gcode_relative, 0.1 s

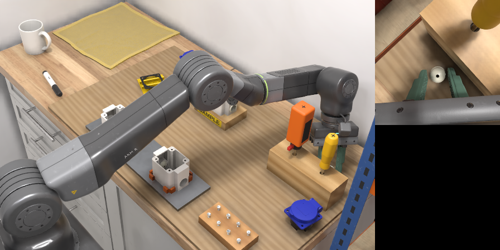R 744 -275 34, -20 -28 -94, -80 60 0, 35. Base. Camera -132 -709 991, 49 56 -67, 75 -66 1

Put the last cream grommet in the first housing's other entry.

G91 G1 X0.0 Y0.0 Z0.0 A0.0 B0.0 C0.0 S21.6
